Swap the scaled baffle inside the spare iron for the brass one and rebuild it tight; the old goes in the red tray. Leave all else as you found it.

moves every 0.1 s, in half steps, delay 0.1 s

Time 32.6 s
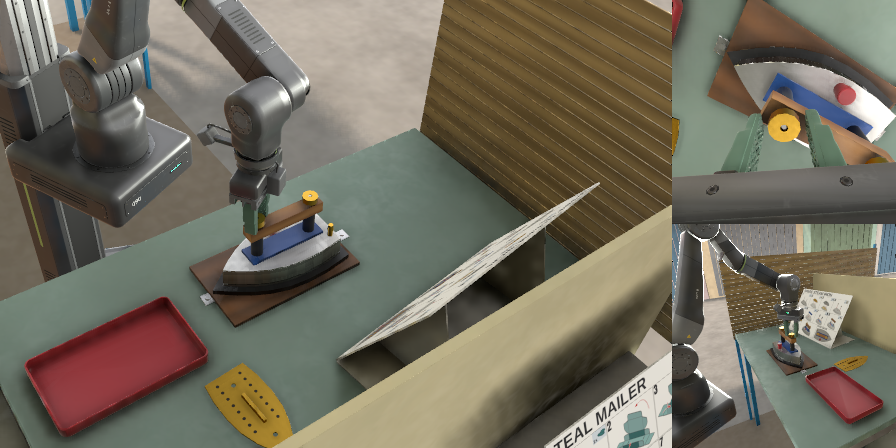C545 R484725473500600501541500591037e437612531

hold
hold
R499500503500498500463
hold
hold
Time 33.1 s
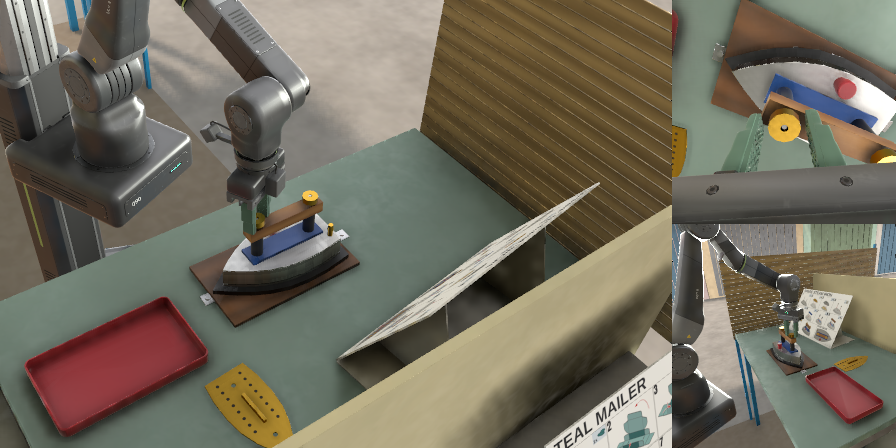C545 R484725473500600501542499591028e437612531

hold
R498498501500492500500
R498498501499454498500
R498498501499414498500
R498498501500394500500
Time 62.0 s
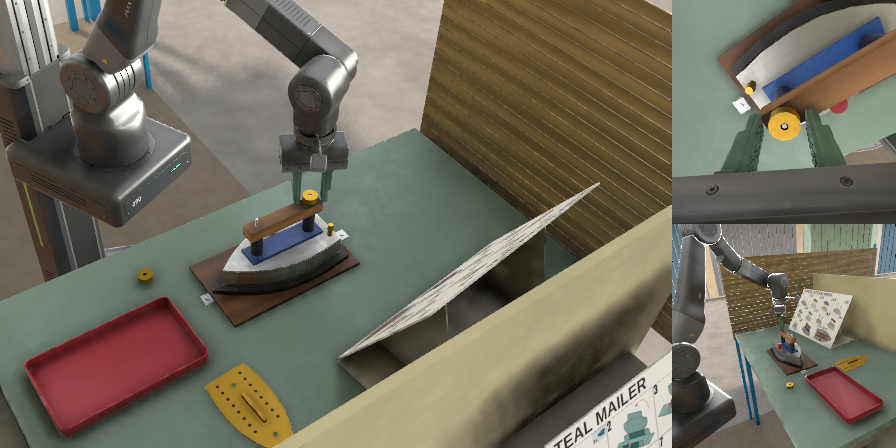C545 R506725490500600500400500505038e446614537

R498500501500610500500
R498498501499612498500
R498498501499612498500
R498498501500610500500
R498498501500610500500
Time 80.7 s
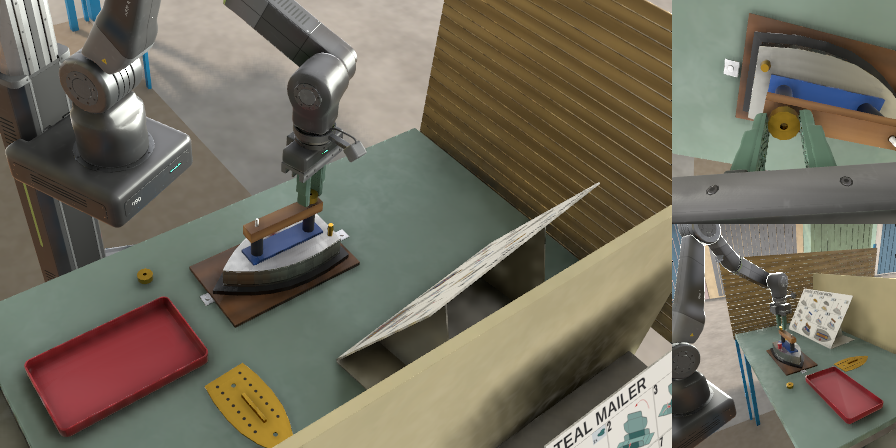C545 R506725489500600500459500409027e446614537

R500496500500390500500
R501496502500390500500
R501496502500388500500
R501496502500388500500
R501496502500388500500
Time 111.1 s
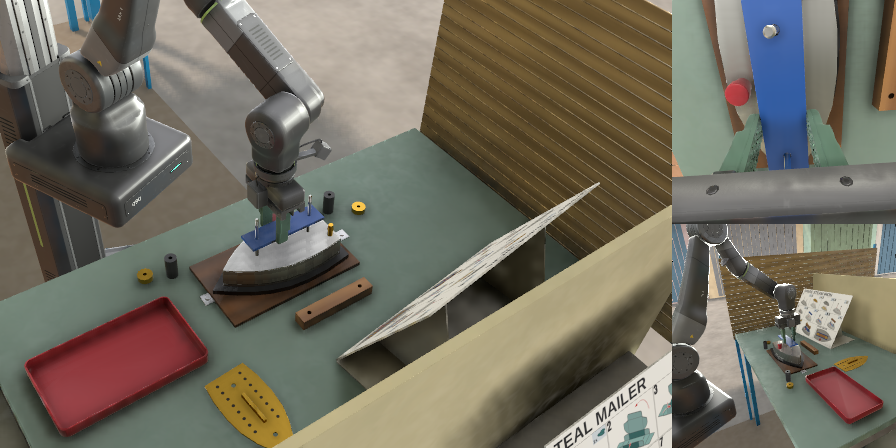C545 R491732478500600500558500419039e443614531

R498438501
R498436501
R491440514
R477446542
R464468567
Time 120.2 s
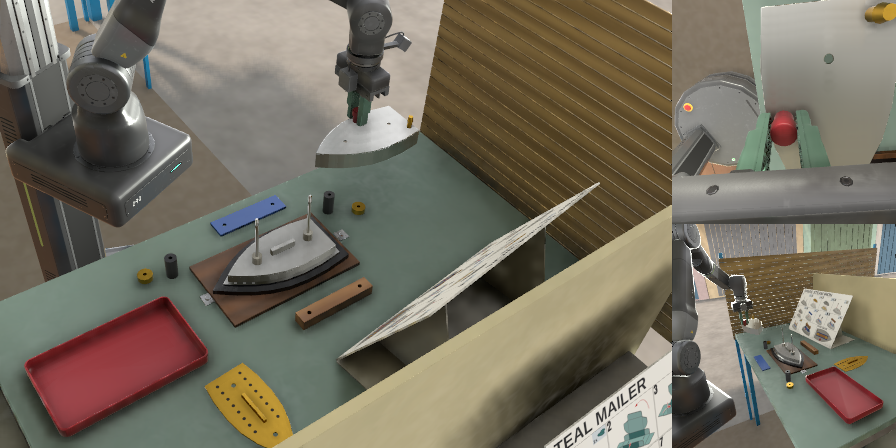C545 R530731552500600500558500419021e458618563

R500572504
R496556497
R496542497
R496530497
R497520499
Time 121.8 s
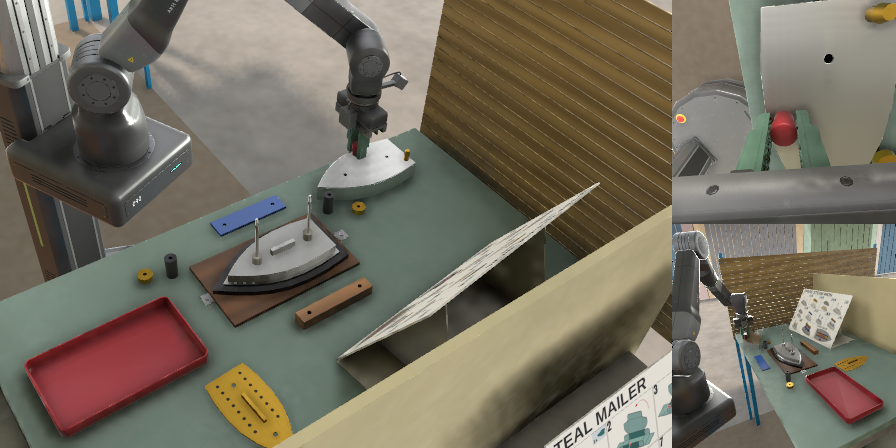C545 R531750554500600500558500419021e467624564

hold
hold
R497484499
R497450499
R493422490498500501500
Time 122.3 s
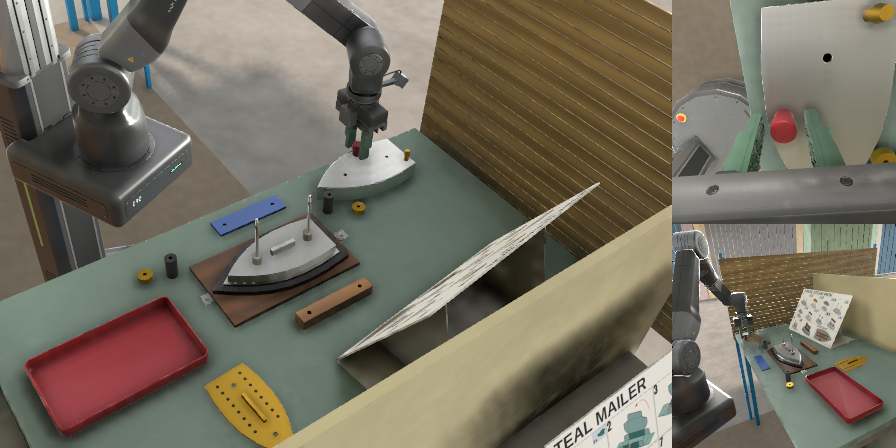C545 R531745554500600500558500419036e465622564

R477420465496500505500
R462432441493500508500
R453446425494500510500
R449456418492500511500
R447460415492500511500
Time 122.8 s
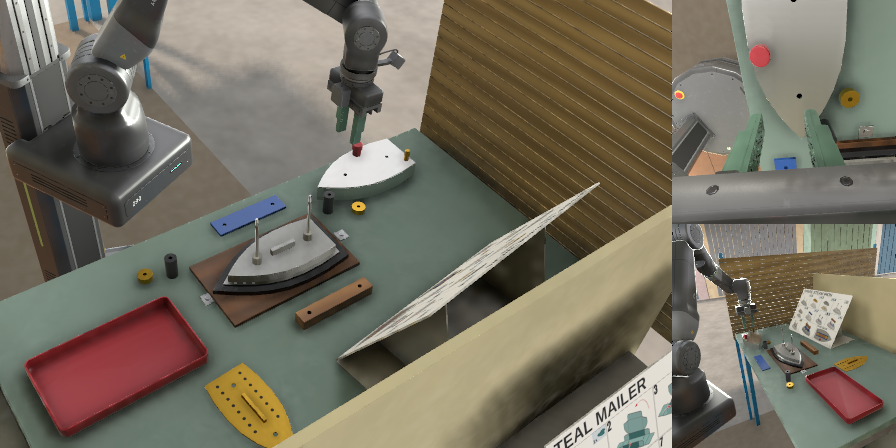C545 R522728538493600495558500419036e453615558

R446460416492500511500
R446462416492500511500
R447462415492500511500
R447466415492498511500
R445468414492500511500
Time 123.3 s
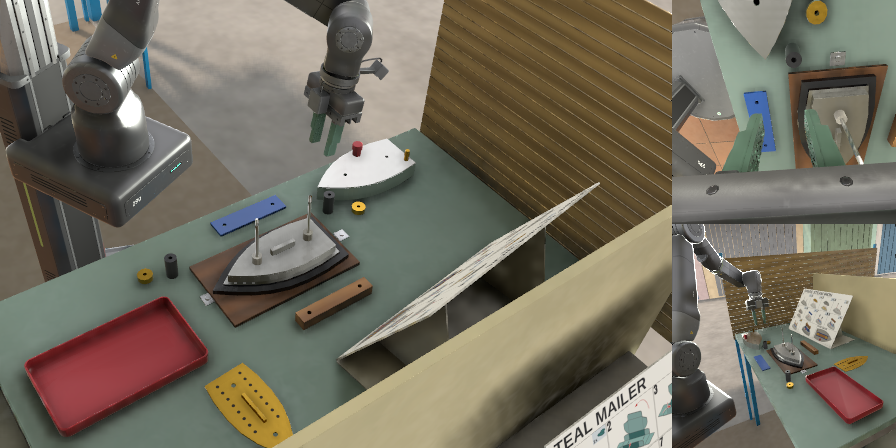C545 R508718515484598489559500419036e445612551

R444474412492500511500
R445480411491500509500
R445486411490500510500
R444492412491500512500
R443498410492500511500
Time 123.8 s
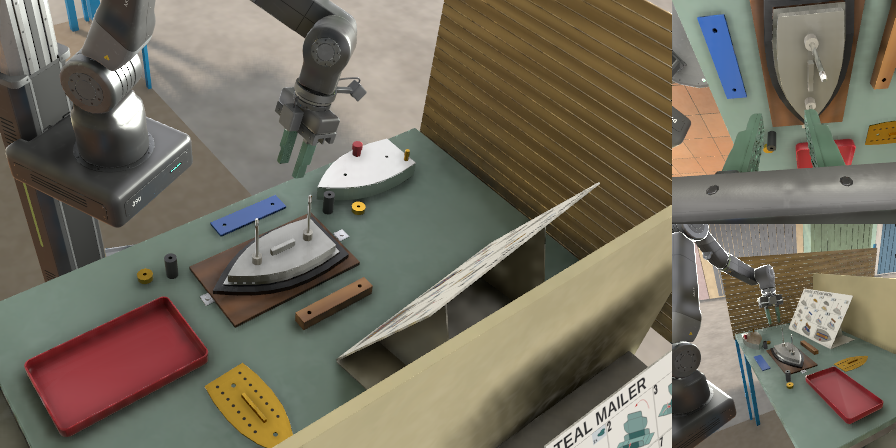C545 R494713491474595482559500419036e441611544

R445508411492500511500
R450524420492498511500
R461544437491498509500
R480568467
R493586492
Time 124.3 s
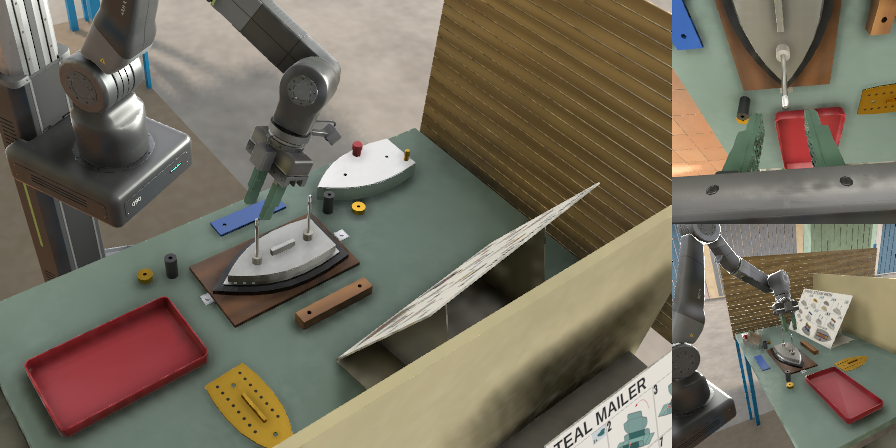C545 R483723473467591476559500419036e446615535

R498592501
R499588503
R499580503
R501566502
R498542501
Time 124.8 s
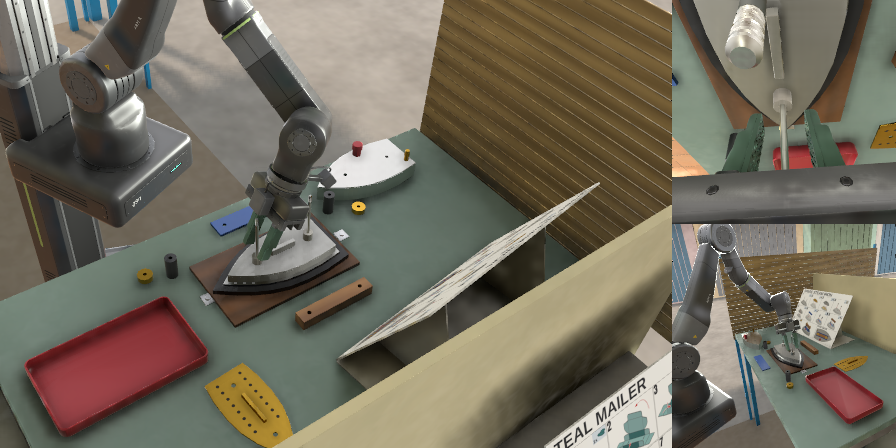C545 R483745473467591476559500419036e458623528

R498520501
hold
hold
hold
R498500501500500500464
hold
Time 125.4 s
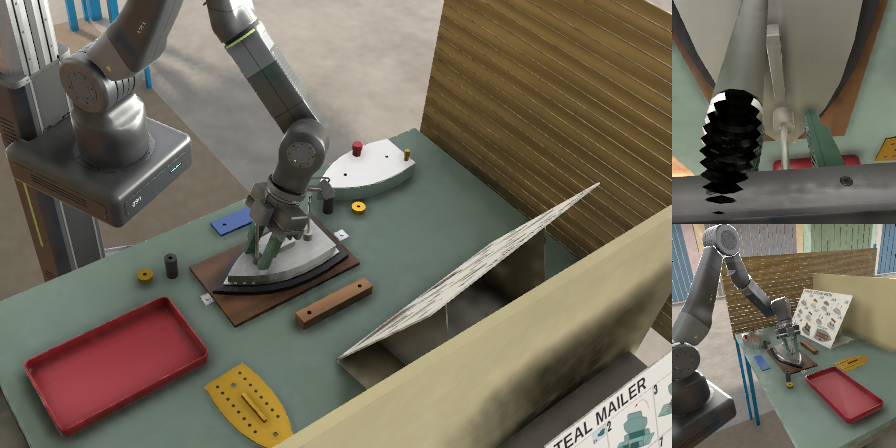C545 R483748473467591476559500419036e459624527

hold
hold
hold
hold
R498490501
R498466501
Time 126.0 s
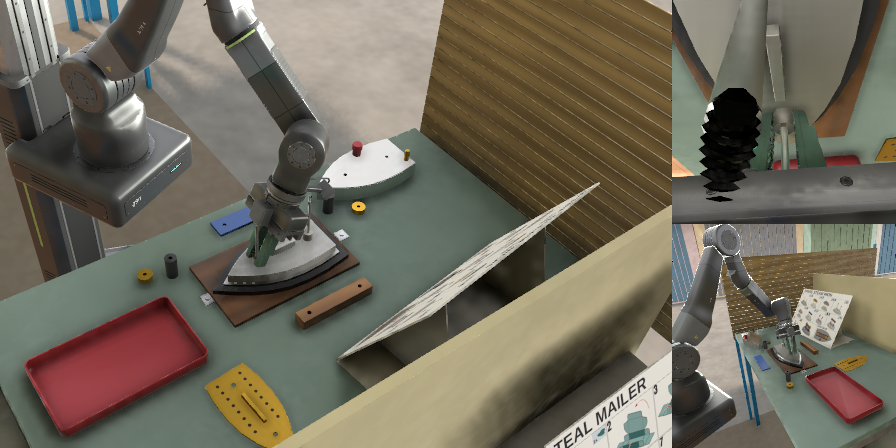C545 R483748473467591476559500419017e459624527

R498444501
R499432503
R499428503
R498428501
R500426500
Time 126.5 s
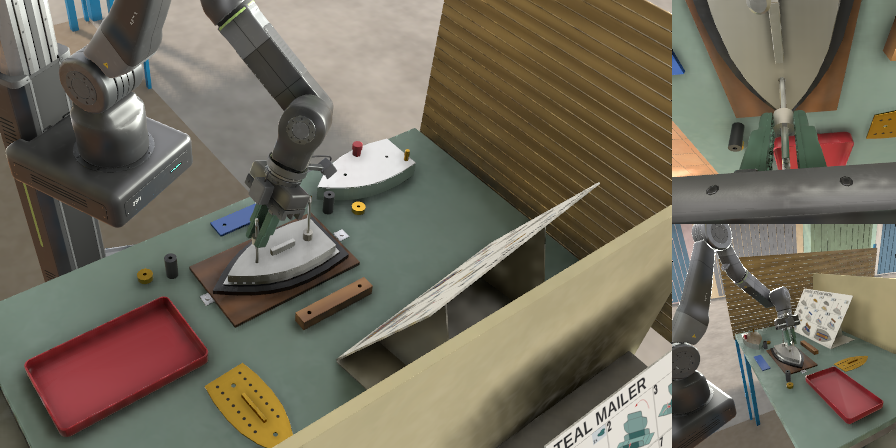C545 R483732473467591476559500419017e449617533

R498426501
R501430490
R507440462
R513464436
R517504418
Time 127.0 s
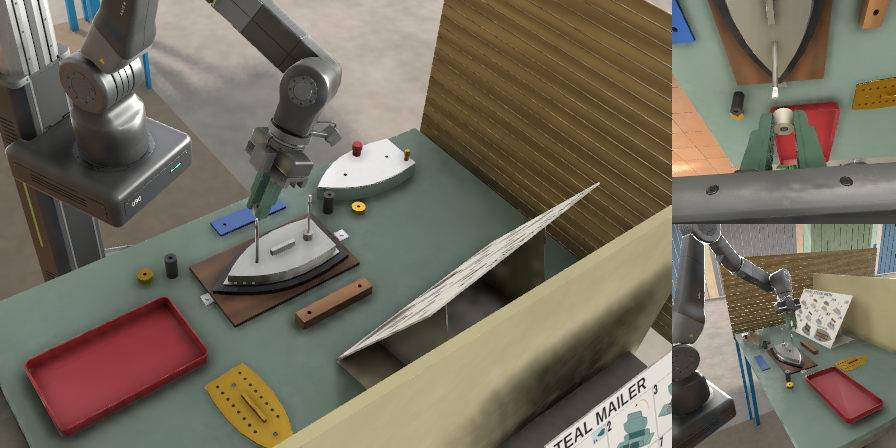C545 R484714467467591476559500419017e445615533

R520540414
R518570424
R514586438
R513594443
R511596449
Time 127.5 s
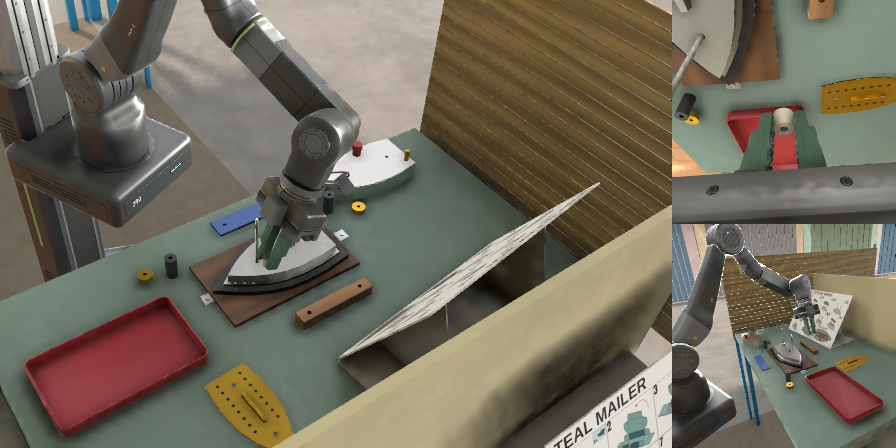C545 R489730447467591476559501419017e458628516

R511598453
R509592461
R506578474
R502560487
R501538497
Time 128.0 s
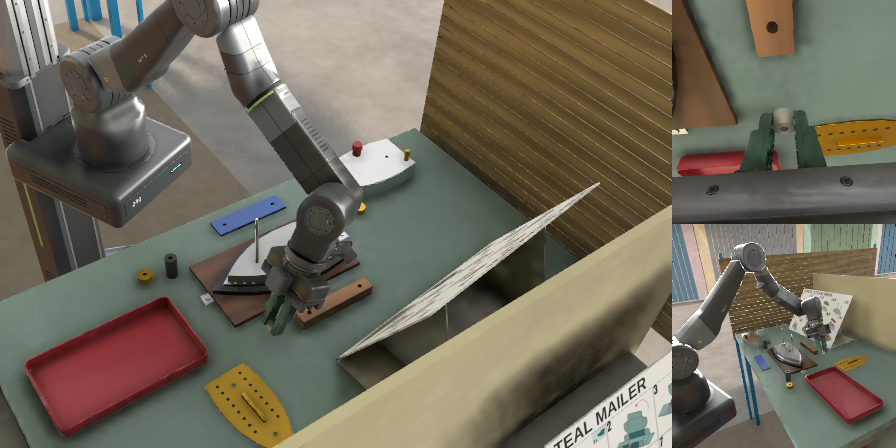C545 R492754436467591476559500419017e468642505

R499520503
R499508503
hold
hold
R498498501500500500515
hold
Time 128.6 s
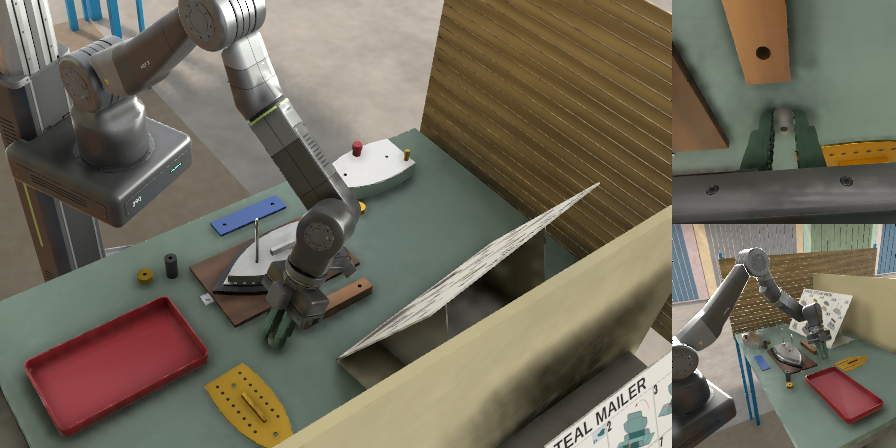C545 R492758436467591476559500419017e469644504

hold
R499498503
R499488503
R499464503
R501436511
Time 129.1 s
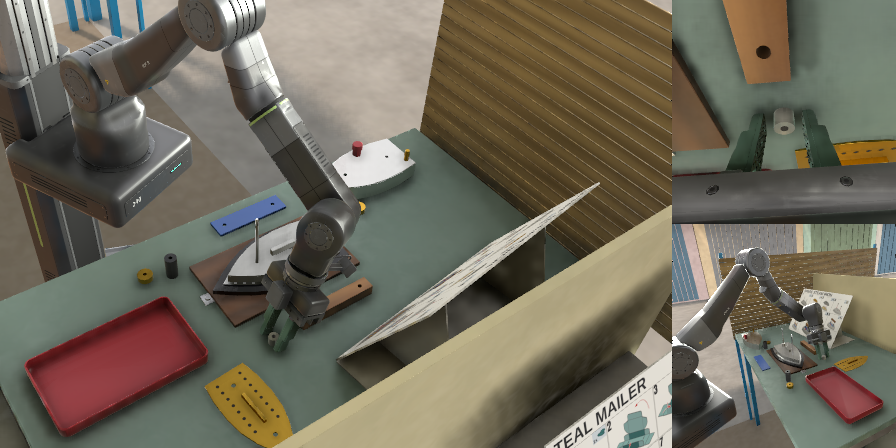C545 R492756436467591476559500419032e467642505

R507416530
R511408551
R517410566
R517416575
R519418578
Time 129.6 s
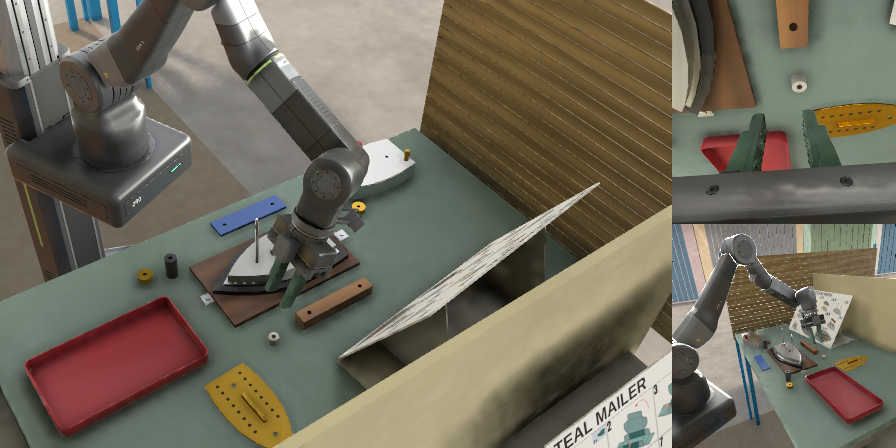C545 R495734448467591476559500419032e461628519

R519420581
R520428584
R522440591
R524456599
R525480600
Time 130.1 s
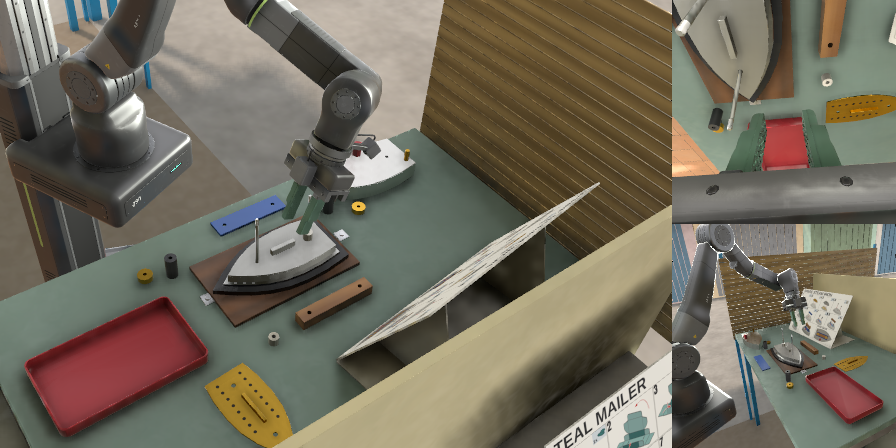C545 R501715471467591475559499419032e454619535

R523514594
R520544575
R508570541
R499586512502502499500
R497592499
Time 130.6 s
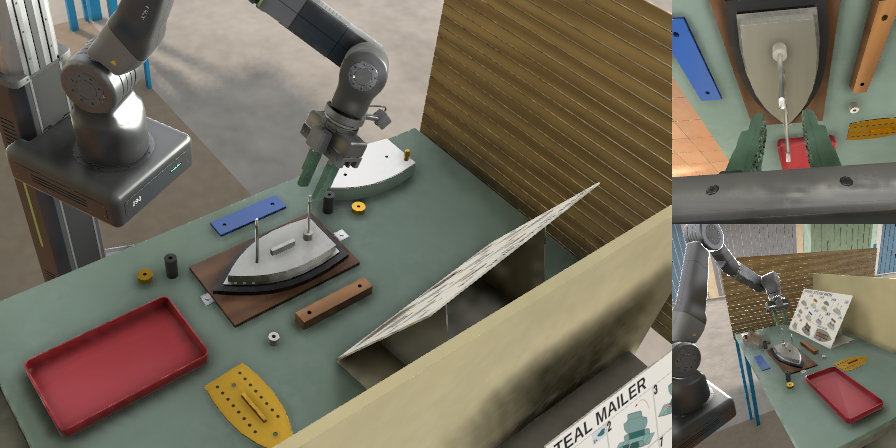C545 R505725489467591476559500419032e460621540

R497588499
R498580501
R498564501
R498542501
R497520499
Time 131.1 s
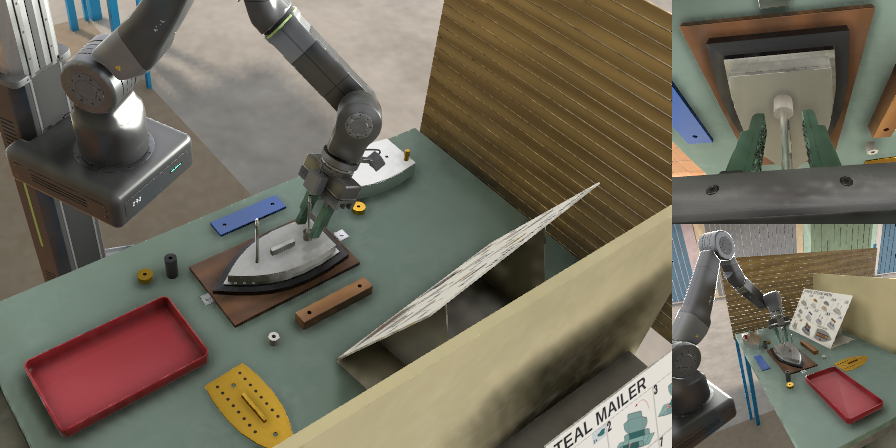C545 R505746489467591476559500419032e469628537

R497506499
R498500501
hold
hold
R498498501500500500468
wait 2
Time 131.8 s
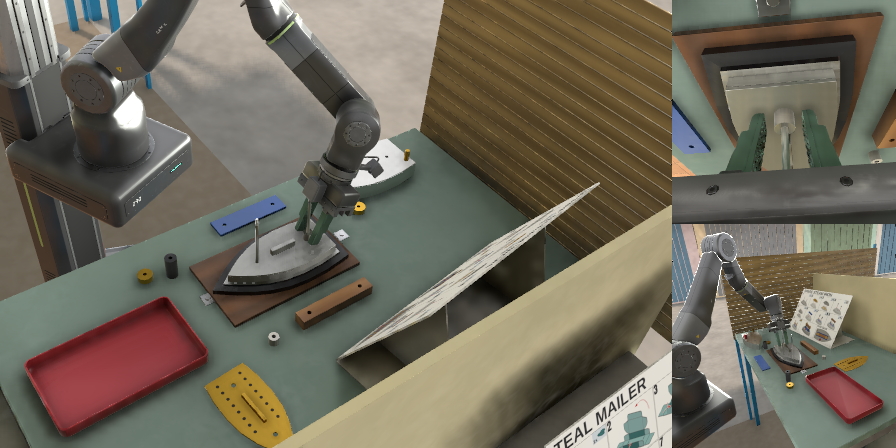C545 R505748489467591476559500419032e470629536

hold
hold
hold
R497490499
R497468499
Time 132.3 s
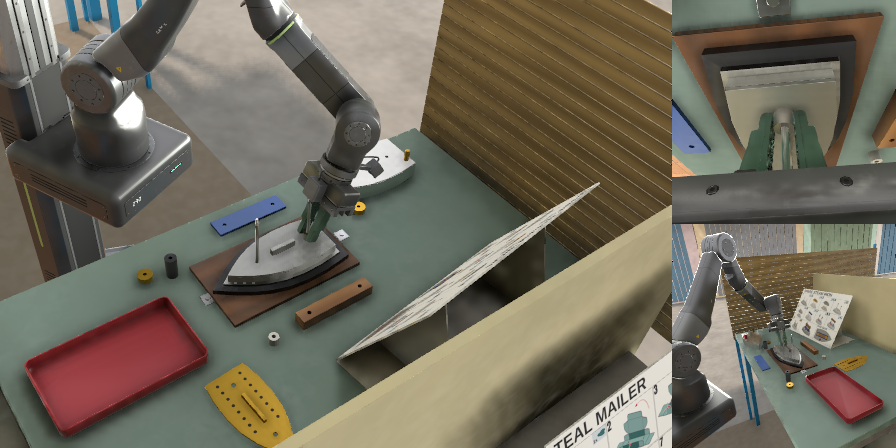C545 R505747489467591476559500419017e469628537

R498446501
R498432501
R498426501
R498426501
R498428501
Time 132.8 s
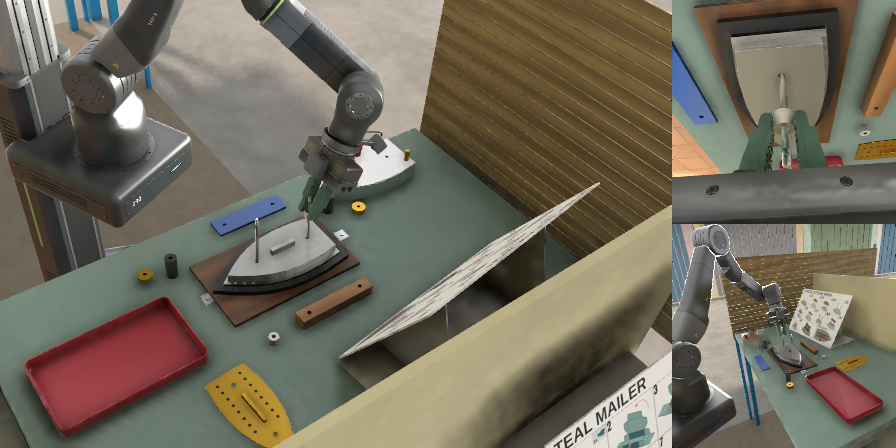C545 R505730489467591476559500419017e460621540

R498428501
R509430500
R536440499
R561464499
R573506501
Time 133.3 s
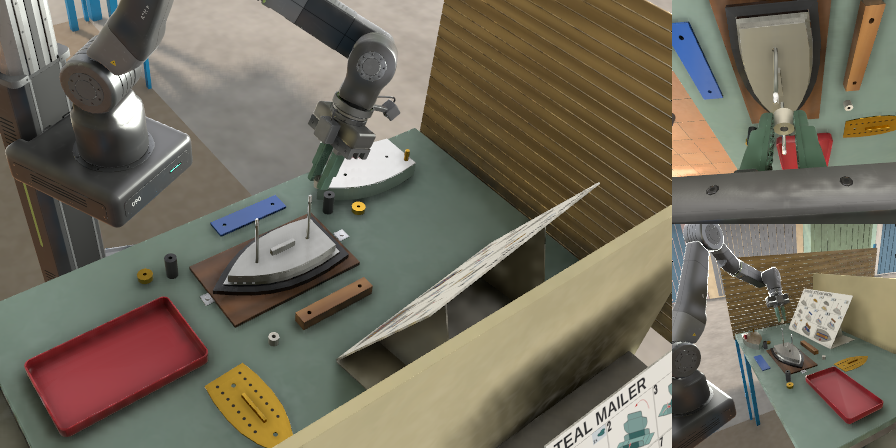C545 R513714489467591476558500419017e459620541

R572544502
R559574500
R547588499
R543594500
R541596501
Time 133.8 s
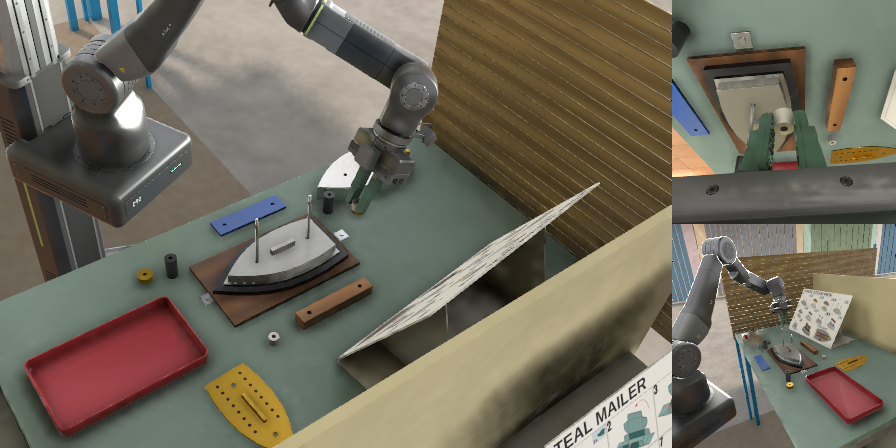C545 R529733489466591476558501419017e476634538

R537596501
R530590500
R519574501
R507554501
R500534500
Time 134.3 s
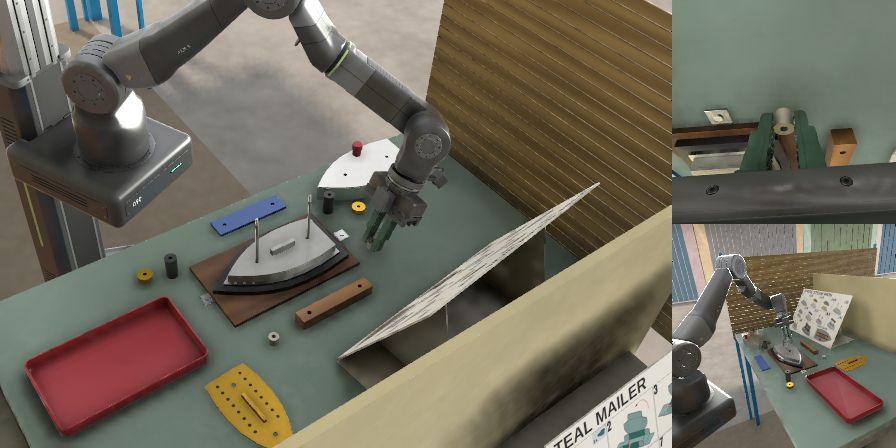C545 R536755489467591476559500419017e488648536

R497520499
hold
R498500501
hold
hold
R498500501500500500515
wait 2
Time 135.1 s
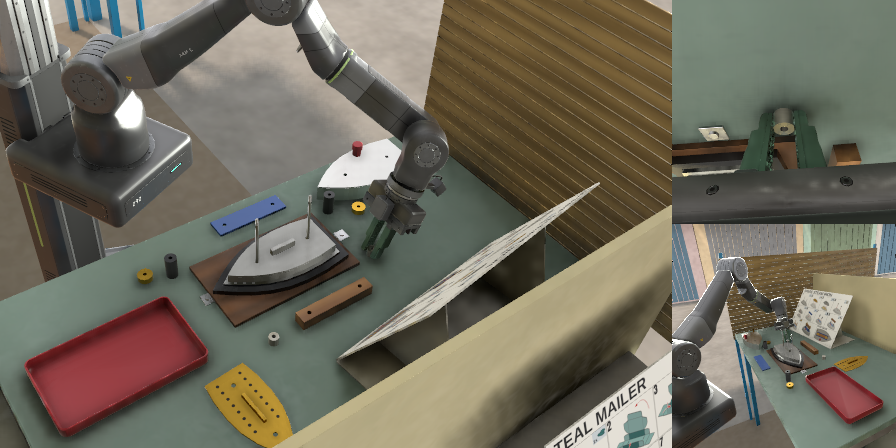C545 R536758489467591476559500419017e489649536

hold
hold
hold
R497488499
R497462499
R495434498503500496500
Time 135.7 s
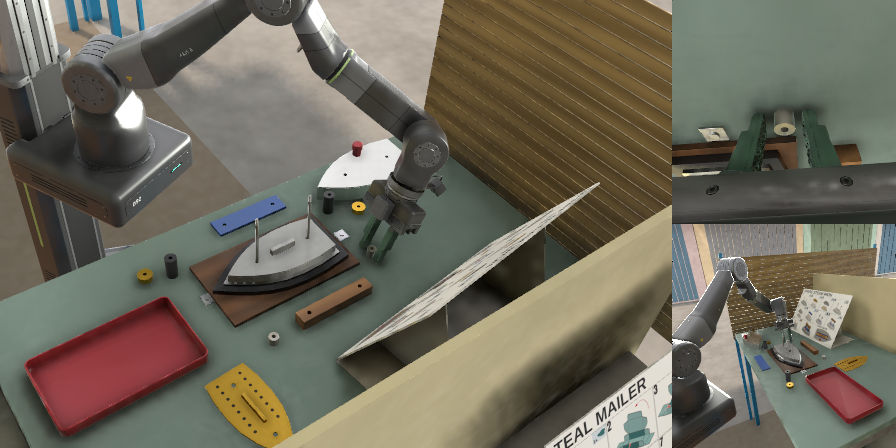C545 R536756489467591476559500419032e488647536

R483412498506500490500
R470402496509500486500
R463400495510500485500
R458404493510500485500
R449408489510500485500
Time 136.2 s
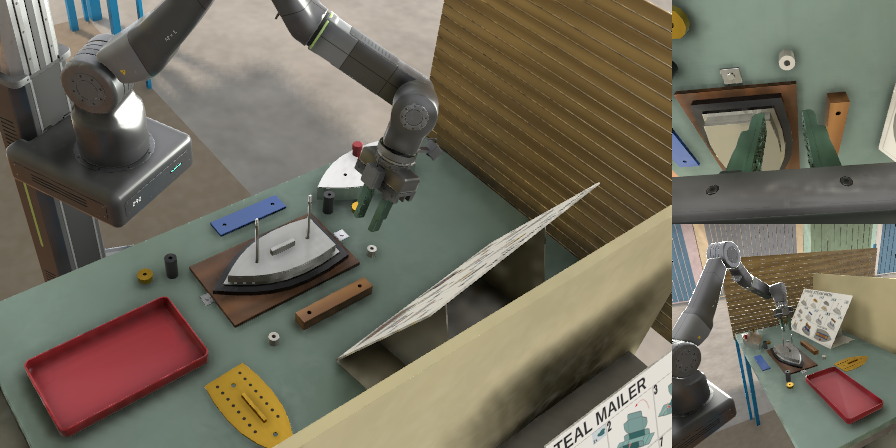C545 R530732488477596482559499419032e470629537

R439416488510500485500
R424430486513500486500
R412450484513500486500
R403474480510500485500
R403498480510500485500
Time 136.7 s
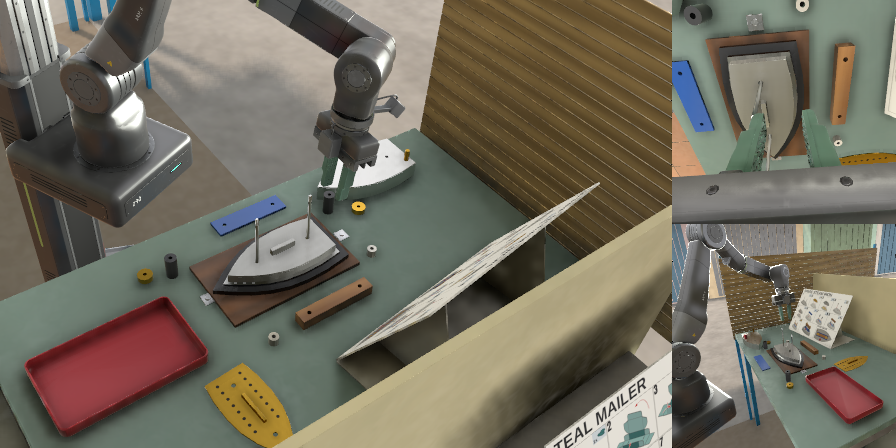C545 R510714484490599493559500419032e446614537

R409520483510500485500
R429544486509500488500
R462568493
R488586499
R499592503
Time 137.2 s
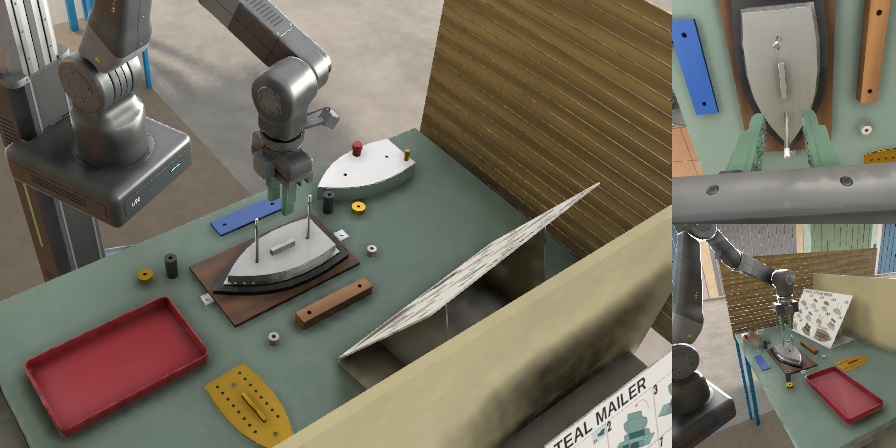C545 R493726480500600500559500419032e442613533

R501588502
R498580501
R498566501
R498542501
R499520503
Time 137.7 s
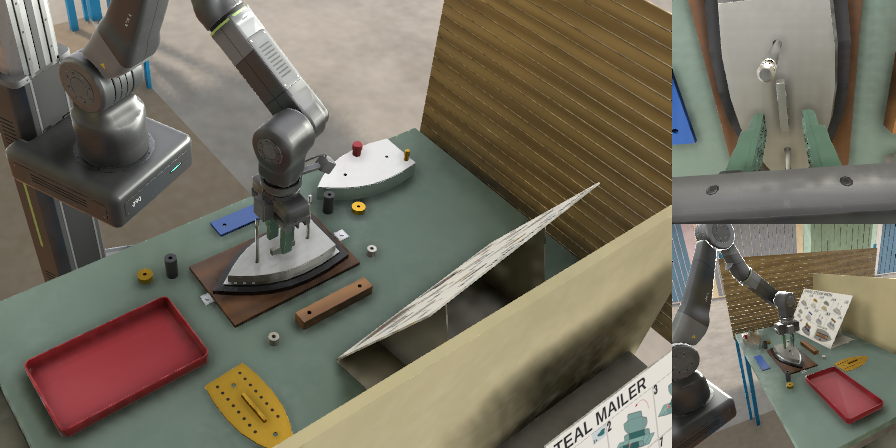C545 R493747480500600500559501419032e452620526

R499506503
hold
R498498501
hold
R498498501500500500468
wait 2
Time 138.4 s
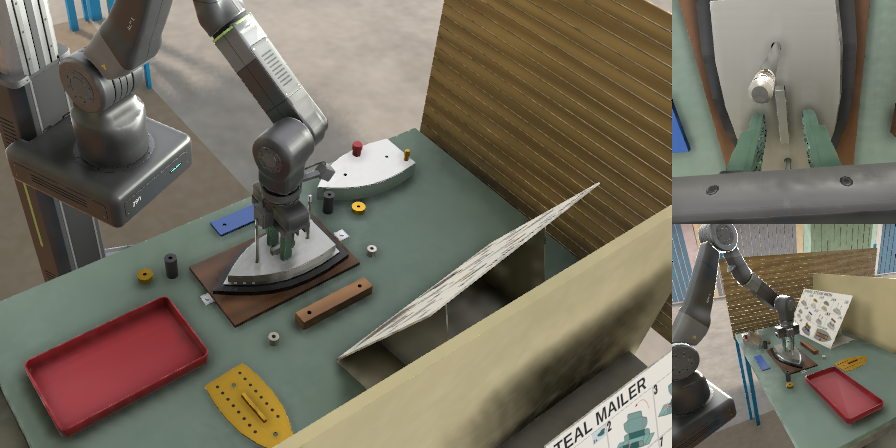C545 R493749480500600500559500419031e453621526

hold
hold
hold
R498492501
R498472501
R498450501
